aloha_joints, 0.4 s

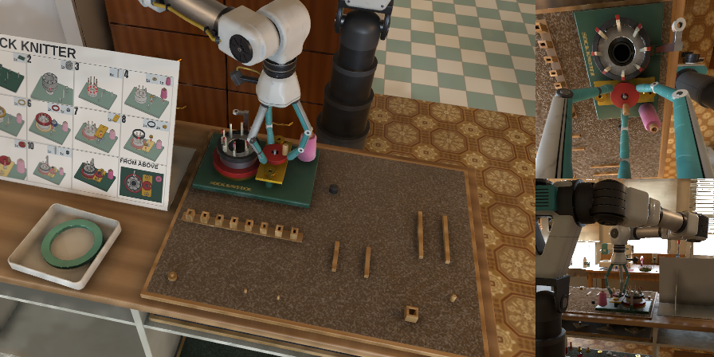R joints 79 46 -87 108 -100 86 95, 446 -126 879, -1 1 -100, -84 54 1, 50, tips 0 -31 199, 27 16 199, -27 15 199. Torso joints 372. Base. Camera 1184 8 1583, -68 -13 -72, -23 97 4
[1.378, 0.803, -1.527, 1.893, -1.746, 1.505, 1.657, 0.28, 0.000, -0.031, 0.199, 0.027, 0.016, 0.199, -0.027, 0.015, 0.199, 0.372, 0.000, 0.000, 0.000]

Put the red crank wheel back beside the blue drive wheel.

[1.369, 0.801, -1.531, 1.889, -1.755, 1.497, 1.656, 0.20, 0.000, -0.020, 0.196, 0.009, 0.007, 0.195, -0.009, 0.005, 0.194, 0.372, 0.000, 0.000, 0.000]
